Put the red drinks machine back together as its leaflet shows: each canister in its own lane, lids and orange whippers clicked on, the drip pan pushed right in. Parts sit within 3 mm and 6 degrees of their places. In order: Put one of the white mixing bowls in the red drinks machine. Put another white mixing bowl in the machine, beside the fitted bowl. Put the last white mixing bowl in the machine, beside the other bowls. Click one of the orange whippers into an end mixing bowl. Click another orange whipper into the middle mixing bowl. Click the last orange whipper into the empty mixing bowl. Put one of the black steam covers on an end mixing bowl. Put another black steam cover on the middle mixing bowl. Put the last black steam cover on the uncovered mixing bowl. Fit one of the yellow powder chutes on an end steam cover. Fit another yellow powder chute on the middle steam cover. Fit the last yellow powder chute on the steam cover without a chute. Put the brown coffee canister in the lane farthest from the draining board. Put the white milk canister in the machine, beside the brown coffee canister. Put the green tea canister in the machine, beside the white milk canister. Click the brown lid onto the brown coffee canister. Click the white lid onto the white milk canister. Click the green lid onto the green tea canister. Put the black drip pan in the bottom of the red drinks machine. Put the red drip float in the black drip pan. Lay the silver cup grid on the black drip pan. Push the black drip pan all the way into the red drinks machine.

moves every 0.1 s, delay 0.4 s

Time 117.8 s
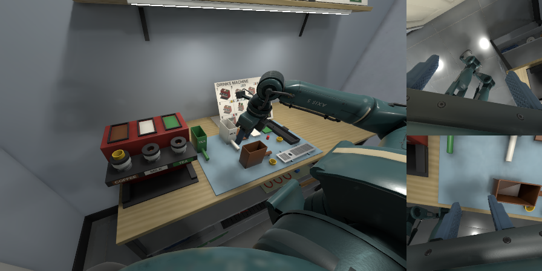C538 R539581351485598516572500569045e610538302 L371545236501600500528500596110e378521168 E466538

R550523511499495498500
R549522511499495499500
R542524509499496499500e503502490
R529528507499497499500e501504496
R517529504
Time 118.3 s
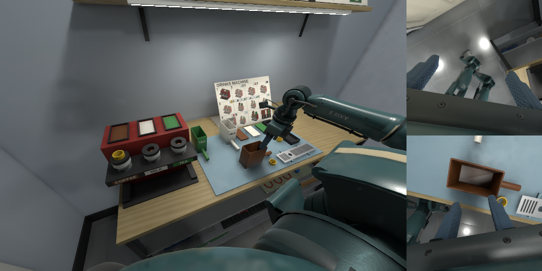C538 R566593357486598513565500576045e616542288 L371545236501600500528500596110e378521168 E466538

R507528502
R502522500500500499500
R500510500
R500502500
hold
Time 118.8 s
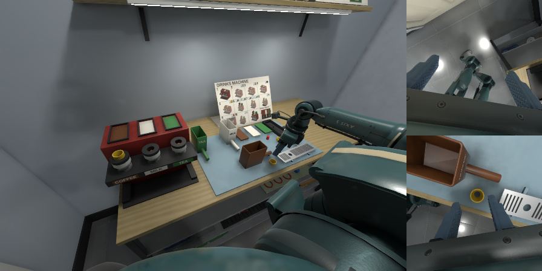C538 R580607360486598511562501579045e617542286 L371545236501600500528500596110e378521168 E466538

hold
R500511500
R501521501500500501500
R501522501
R500518500
R500517499e499504502
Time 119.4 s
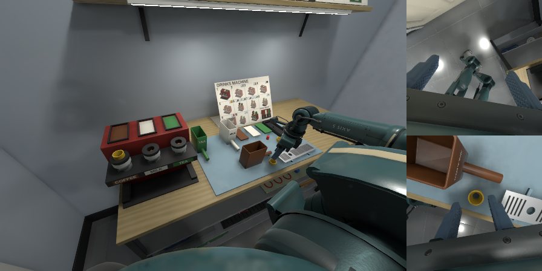C538 R580611360486598511562500579045e616542287 L371545236501600500528500596110e378521168 E466538

R500516500e499504502
R500510501e499500503
R500503500
hold
R500499500501500500460
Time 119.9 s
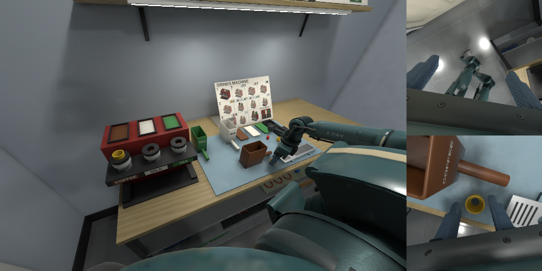C538 R580622360485598511562501579045e615543289 L371545236501600500528500596110e378521168 E466538

R500500500501500500460
R500500500500500500460
hold
R500498500
R500490500
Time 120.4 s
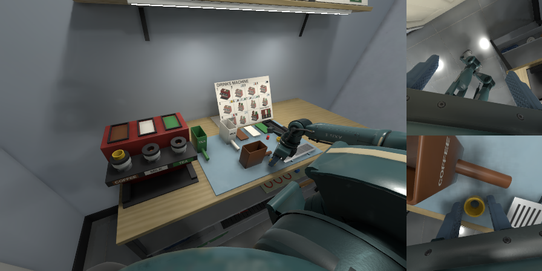C538 R580622360485598512562500579032e615542289 L371545236501600500528500596110e378521168 E466538

R500482500
R500477500
R500478500
R500486500
hold
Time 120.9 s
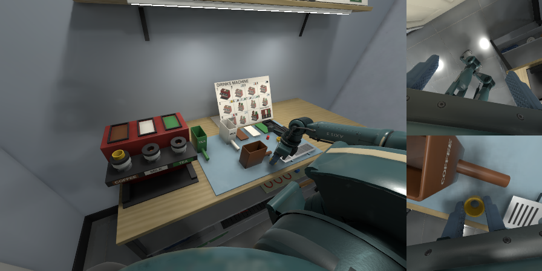C538 R580618360486598511562500579031e616542288 L371545236501600500528500596110e378521168 E466538

hold
hold
R498482500
R494465498e502504493
R484459492500502500500
R472461486500504500500
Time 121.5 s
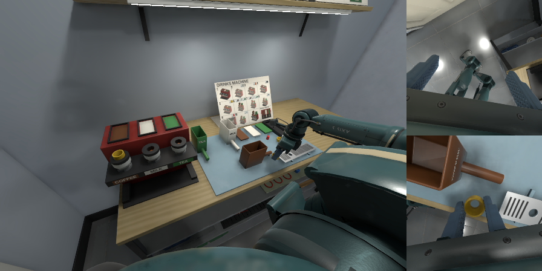C538 R580612360485598511562500579031e616542286 L371545236501600500528500596110e378521168 E466538

R463466481499505500500
R457471478499506500500
R454473477500506500500e496500512
R455473477500506500500e494500517
R455473477499506500500e492498523
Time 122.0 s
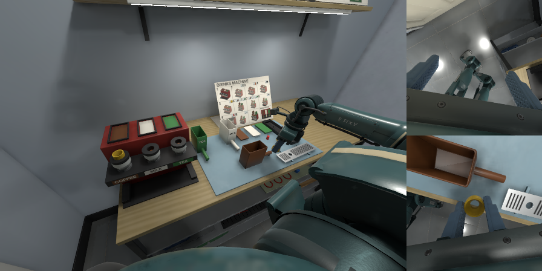C538 R572595356486598512565500576031e617542285 L371545236501600500528500596110e378521168 E466538

R453474478499506500500
R451475480500506501500
R450477482500506501500
R448480484500506500500
R446482486499507500500
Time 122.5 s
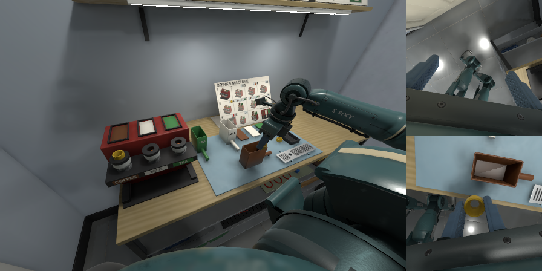C538 R548580344488598513573500569031e613541295 L371545236501600500528500596110e378521168 E466538

R445485488499507500500
R445488491500507501500
R444491493500506501500
R442493496500506501500e443478532
R442496499500507501500e442481526
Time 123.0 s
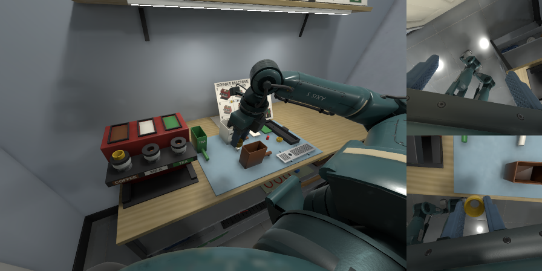C538 R521569335490599514580500560031e596532319 L371545236501600500528500596110e378521168 E466538

R442497500501507500500e440484521
R442499501500506500500
R442500503500506501500
R443501503500506501500
R444502503501506501500
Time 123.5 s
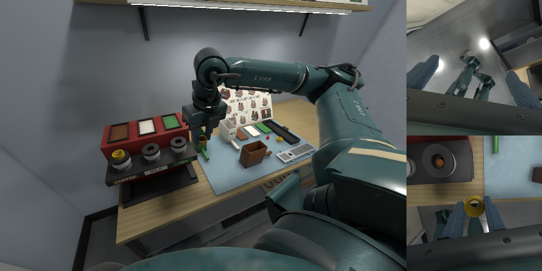C538 R490565332491599514587501549031e565522336 L371545236501600500528500596110e378521168 E466538

R453507503501505501500
R466513502500503501500
R481510502500502501500
hold
R500500501
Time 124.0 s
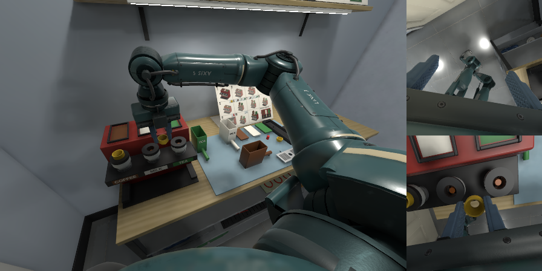C538 R460565333493599515592500540031e536519338 L371544236501600500528500596110e378521169 E466538

hold
hold
hold
R500503500
R500506501
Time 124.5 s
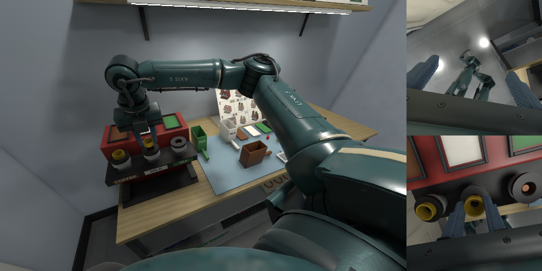C538 R453568333492599515593501537031e531520338 L371544236501600500528500596110e378521169 E466538

R500509501
R500509500
R500509500
R500509500
hold
hold
